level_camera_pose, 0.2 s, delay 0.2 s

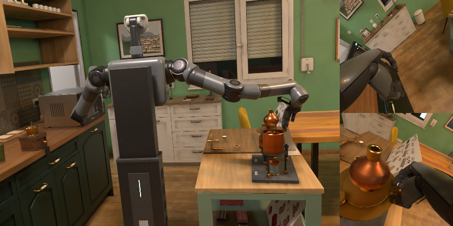R 597 458 1690, -23 97 8, 29 -1 96, 25, tips 16 26 123, 25 67 124, 6 67 124, -13 41 58. L -457 296 2175, 0 100 0, -22 0 -98, 17, tips 17 -23 108, 26 -69 109, 6 -44 75, -13 -40 67. Base. Camera 1464, -2 20 98, 100 8 0
R649615673477597508529499596025t500500500i500500500m500500500r500500500 L386574794500600500478500402017t500500500i500500500m500500500r500500500 B500500500

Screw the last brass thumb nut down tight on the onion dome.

R649615672487599497475499597027t500499500i500501500m500502501r500499506 Lt500501500r500500499
